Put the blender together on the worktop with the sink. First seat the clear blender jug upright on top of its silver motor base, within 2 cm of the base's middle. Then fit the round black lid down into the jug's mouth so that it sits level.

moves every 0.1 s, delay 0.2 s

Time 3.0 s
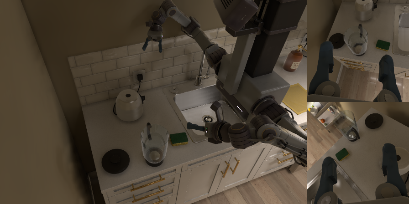C545 R495670517481558421403503526072e552666575 L535667392449554567586534538072e621659356

hold
B501503499
B504511497
B509522495
B514532492
B518541489
B521549487
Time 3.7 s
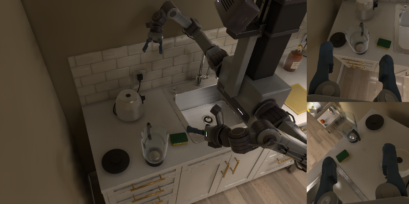C545 R495670510480558421404503527072e553666567 L534667384450554568587534537072e619659347

B523555486
B525558485
B526560485
B526560485
B525558485
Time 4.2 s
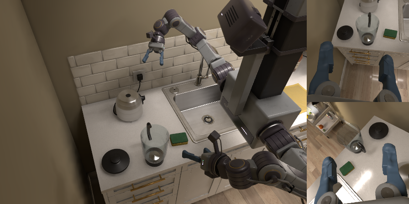C545 R495670484476558422405503532072e556666538 L527667357454554571589534532072e610659315

B523553486
B520547487
B517540489
B513531492
B508520495
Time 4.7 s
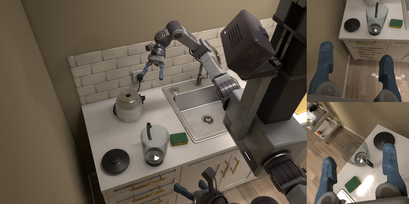C545 R494670459472558424407503537072e557666511 L519667331458554573590534527072e600659285

B504509498
hold
hold
hold
hold
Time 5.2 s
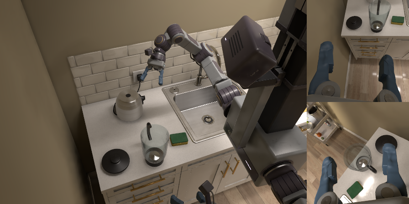C545 R493670455471558424408503538072e557666505 L518667326458554573590534527072e598659279

R495513500500501498500
R490527500500502497500
R484544500499504495500
R482554500499505494496
R482561501499505493500
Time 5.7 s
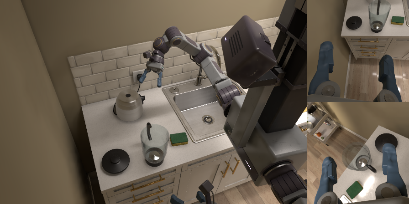C545 R490677454471559424408506540072e557669506 L518667326458554573590534527072e598659280

R483565501499505493488
R488566503498506492500
R496566504499506492479
R511559504499505494500
R523551502499504496484
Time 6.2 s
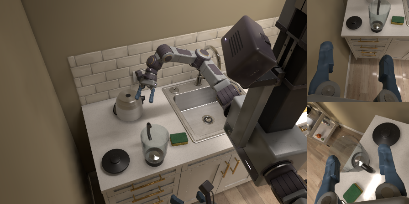C545 R484704455473561425413517546056e557678508 L518667326458554573590534527072e598659279

R521540495
R512530489
R503518489500500499500
hold
R500503498
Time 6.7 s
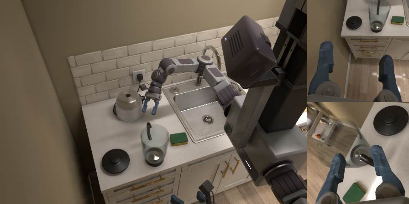C545 R490720453472561426415521549040e562687510 L518667326458554573590534527072e598659279

hold
hold
hold
R496506490
R492513480
R489523470
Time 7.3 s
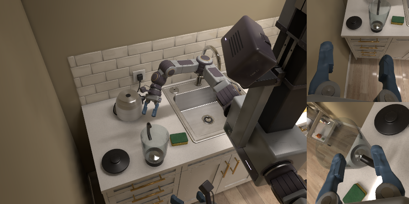C545 R490721452473561426415521549040e562686510 L518667326458554573590534527072e598659279

R487529467
R488533470
R490533477
R493530484
R494526488
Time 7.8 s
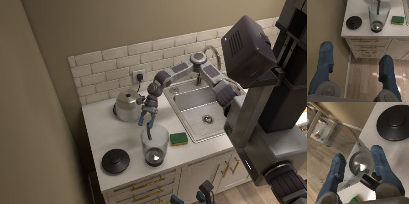C545 R485733440473561426415521548040e552680506 L518667326458554573590534527072e598659279

R496517493
R498509496
hold
R500501500500500500460
R500500500
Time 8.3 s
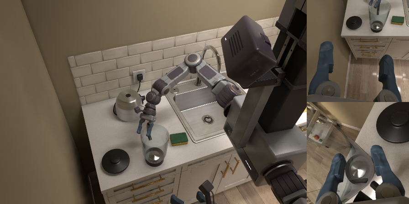C545 R484740437473561426415521548040e548679504 L518667326458554573590534527072e598659279

hold
hold
hold
hold
hold
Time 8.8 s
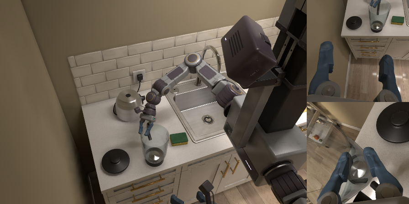C545 R484740437473561426415521548009e548679504 L518667326458554573590534527072e598659279

hold
hold
hold
hold
hold
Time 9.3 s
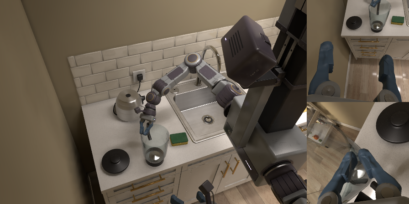C545 R484740437472561426415520548003e548679504 L518667326458554573590534527072e598659279

hold
hold
R500499501
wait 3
R500485502500501499500
R499471506500503499500
R495457518499507500500
R491451532498512500500
R488452545498517500500
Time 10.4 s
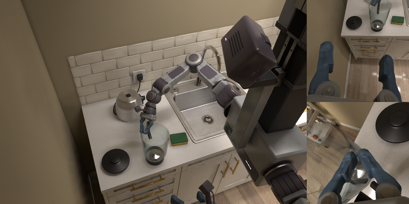C545 R484735438471562427416520550003e551679506 L518667326458554573590534527072e598659279

R487454552498520499500
R486458555499521499500
R486460556499522500500
R485461558499523500500
R485462560498524500500
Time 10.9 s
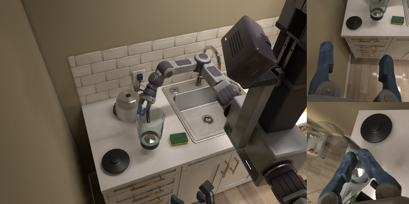C545 R479717457454562437431520569003e561685510 L518667326458554573590534527072e598659279

R484464561498524500500
R484466562498524500500
R484469562499524500500
R485471562499524501500
R485475563499525501500
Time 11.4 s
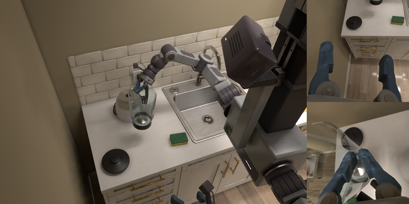C545 R473703482436562455457520588003e562684510 L518667326458554573590534527072e598659279

R485478564499525501500
R486483564499525500500
R486487564499524500500
R486493563499524500500
R487499559499523501500
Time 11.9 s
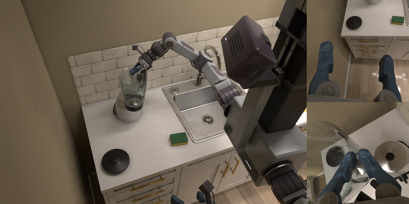C545 R466694508424562479489519597003e559678509 L518667326458554573590534527072e598659279

R490507548499518501500
R494513534499513500500
R497511519498507500500
hold
hold
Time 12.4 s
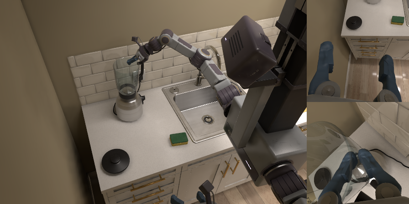C545 R462697529421562500515519597003e557675508 L518667326458554573590534527072e598659279

hold
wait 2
R500497500498500501500
R499497500
hold
hold
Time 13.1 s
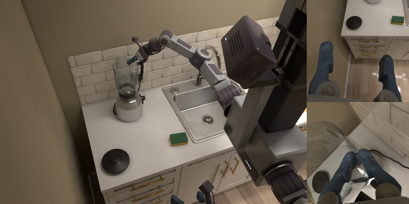C545 R462698530421561501517520596003e557675508 L518667326458554573590534527072e598659279

hold
hold
R501505500499500499500
R501511501499500497500
R501514501
R500512500500500498534
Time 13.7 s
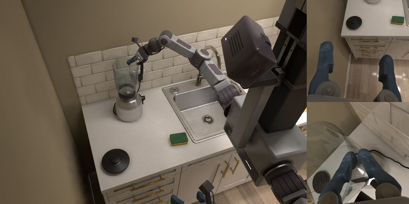C545 R462700530422562501517520596003e556676508 L518667326458554573590534527072e598659279

R500507500
hold
hold
hold
hold
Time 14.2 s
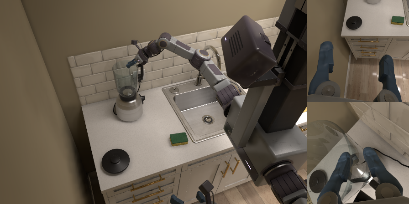C545 R462703530423564501517520597027e556676508 L518667326458554573590534527072e598659279

hold
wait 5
R501501500
hold
hold
hold
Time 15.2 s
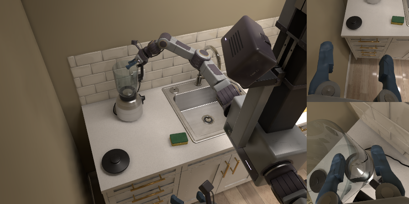C545 R462703530423564501517520596040e557677508 L518667326458554573590534527072e598659279

R506487499
R513473497
R523461494
R530457490500499500504
R526459474501497500500
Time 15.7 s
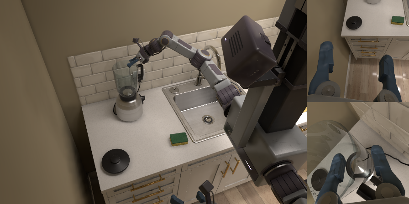C545 R466696529423563501518520596040e558676508 L518667326458554573590534527072e598659279

R517463458502494501509
R504471444503492501500
R494478436504491502504e494494497
R489487432504490502500
R487496429503489502504
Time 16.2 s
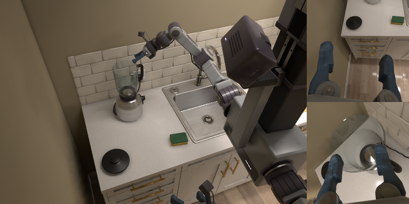C545 R471681512422562497510517598053e560675509 L518667326458554573590534527072e598659279

R486505429503489503500
R486514430503489503504
R487523432503489503500
R488531435503490502503
R489537438502490502500
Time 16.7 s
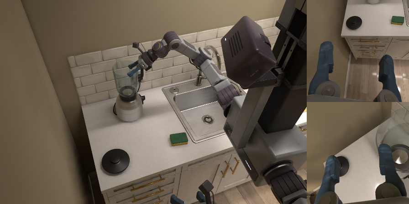C545 R466683484420559490496511599061e557673507 L518667326458554573590534527072e598659280

R490543442502490502500
R490548445502491502500
R491551448502492502504
R492554451502492502500
R493556454501493502500
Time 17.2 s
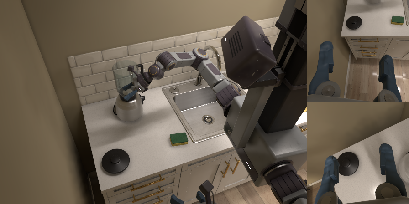C545 R461701460420558483483506598068e551673504 L518667326458554573590534527072e598659280

R493558457501493502500
R494560459501493501500
R494561462502494501500e471513480
R494562464502494501503
R495563465501494502500
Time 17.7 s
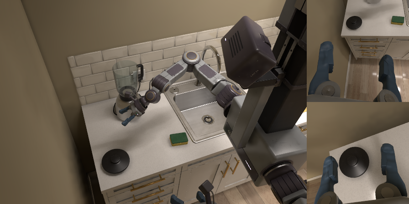C545 R457724442421556477474503597068e540675497 L518667326458554573590534527072e598659280

R495564466501495502504
R494564469501495502500
R493562471501496501500
R492553478501497501500
R491541484
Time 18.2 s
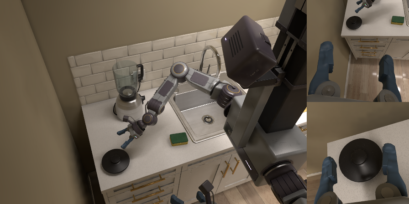C545 R454750429421555473468501595072e527684485 L518667326458554573590534527072e598659279

R494526492
R497513496500499500500
hold
hold
R500501500
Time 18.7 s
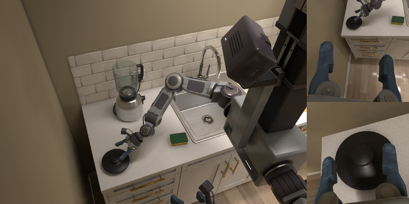C545 R452761425422555471466500594072e523690478 L518667326458554573590534527072e598659279

hold
R497505499
R491513497
R485522495
R483529495
R485529495
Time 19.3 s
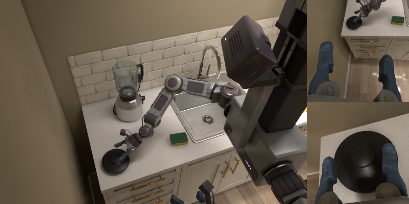C545 R449765424422555471465500594072e522693475 L518667326458554573590534527072e598659279

R490526496
R494519498
hold
hold
R500501500
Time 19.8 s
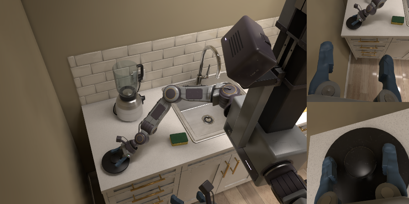C545 R445774422422555471465500594072e521701467 L518667326458554573590534527072e598659279

R500500500500500500460
R500500500500500500460
R500500500500500500460
R500500500500500500460
R500500500500500500460
R500500500500500500460
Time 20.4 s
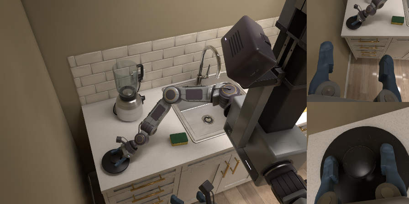C545 R445774422422555471466500594058e521701467 L518667326458554573590534527072e598659279

R500500500500500500490
R500500500500500500490
R500500500500500500490
hold
hold
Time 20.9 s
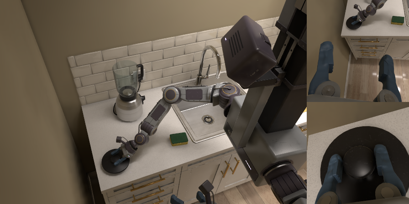C545 R445774422422555471466500594049e521701467 L518667326458554573590534527072e598659279

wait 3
R500486501
R500470502500501500500
R500452508500502500500
R501441514500503500500
R502436520500504500500
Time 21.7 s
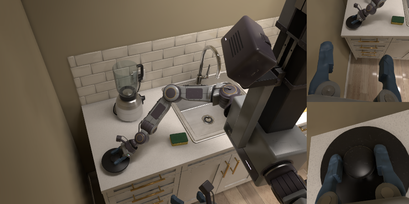C545 R445769423421555472466500594049e521695471 L518667326458554573590534527072e598659279

R503434524500505500500
R503435527500506500500
R503435529500506500500
R503436530500507500500
R504436531500507500500
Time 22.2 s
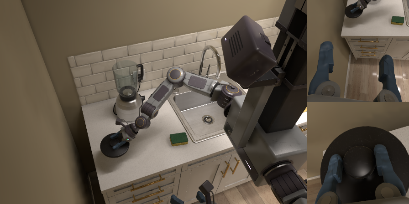C545 R446743432420555477472500596049e527680484 L518667326458554573590534527072e598659279

R504437533500508500500
R504438534500508500500
R504439536500508500500
R505439538500509500500
R505441540500509500500
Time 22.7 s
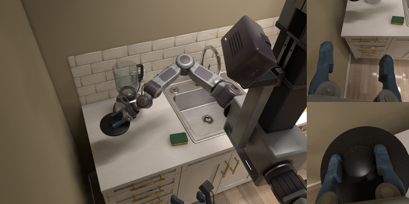C545 R448717445418555485482500598049e537671493 L518667326458554573590534527072e598659279

R505442543500510500500
R505445546500510499500
R506447548500511499500
R507451552500512500500
R508455555500513500500
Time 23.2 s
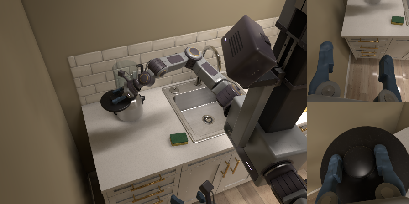C545 R450693463417555495495500600049e544665498 L518667326458554573590534527072e598659279

R509461559501514500500
R509468563501514500500
R509478567500515500500
R510489570500516500500
R510501569500516500500
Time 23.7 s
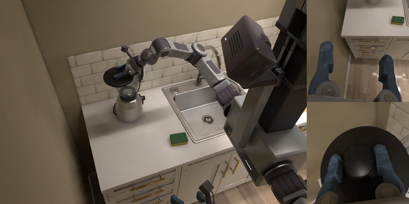C545 R453676486417555511513500599049e549662500 L518667326458554573590534527072e598659279

R510512565501515500500
R508521549500511500500
R505524533500508500500
R503519517
hold
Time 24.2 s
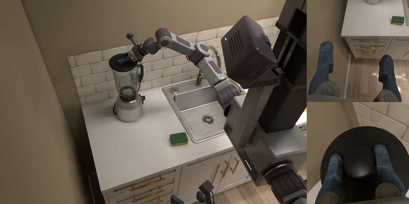C545 R457678511421555526531500595049e553667504 L518667326458554573590534527072e598659279

hold
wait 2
R500500500
R500502500
R500504500
R500506501
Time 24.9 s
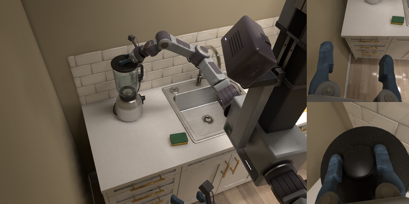C545 R457682514422555528534500594049e553669505 L518667326458554573590534527072e598659279

R500507501
R500508501
R500508500
R500507500
R500507500
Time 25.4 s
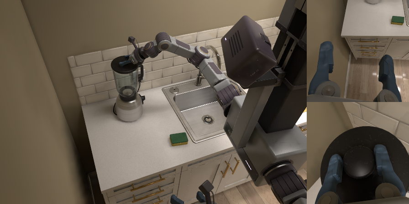C545 R457685515422555528534500594049e554671505 L518667326458554573590534527072e598659279

R500507500
R500507500
R500507500
R500507500
R500506500
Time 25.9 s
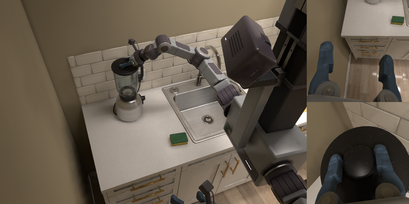C545 R457688515422555528534500594049e555672506 L518667326458554573590534527072e598659279

hold
R500500500
hold
hold
hold
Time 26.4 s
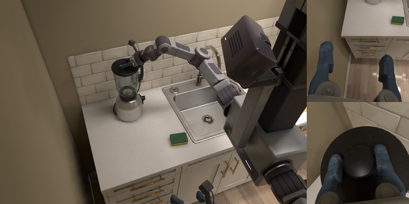C545 R457689515421555528534500594049e555673506 L518667326458554573590534527072e598659279

hold
hold
R500500500500500500519
hold
hold
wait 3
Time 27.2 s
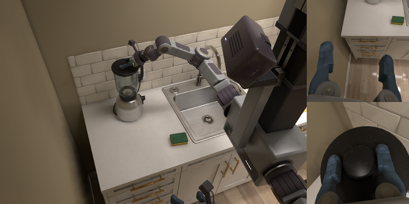C545 R457689515421555528534500594063e555673506 L518667326458554573590534527072e598659279

R500499500500500500503
R506490499
R513477496
R523465492
R531458488
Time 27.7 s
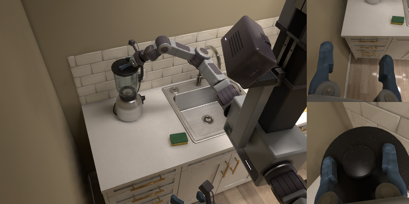C545 R458687514421555528534500594071e555672506 L518667326458554573590534527072e598659279

R532460488
R528466490e508485499
R519478494e507487499
hold
R504496499
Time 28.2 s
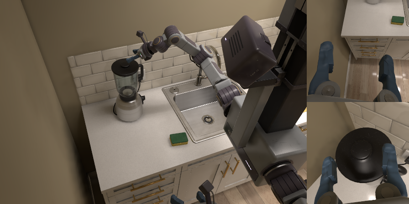C545 R469672510421554528534500594071e558668506 L518667326458554573590534527072e598659279

hold
hold
hold
hold
hold
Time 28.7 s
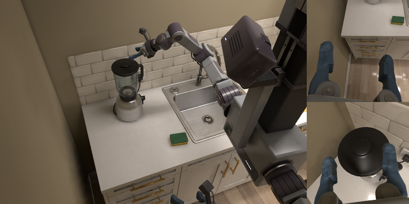C545 R471670510421555528534500594071e559667506 L518667326458554573590534527072e598659279

hold
hold
hold
hold
hold
